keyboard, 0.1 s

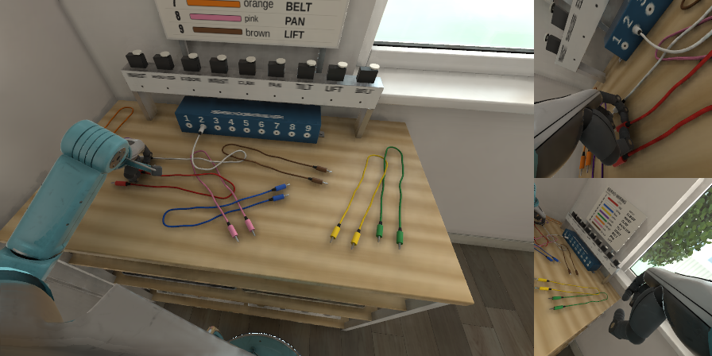R 403 197 111, -11 95 29, -24 -31 92, 10, tips 18 29 107, 18 64 108, 6 43 74. L -331 452 361, -27 96 -4, 15 0 -99, 0, tips 17 -37 105, 26 -56 107, 7 -43 68. Base. Camera 451, 0 79 61, 100 0 0

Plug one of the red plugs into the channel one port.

-
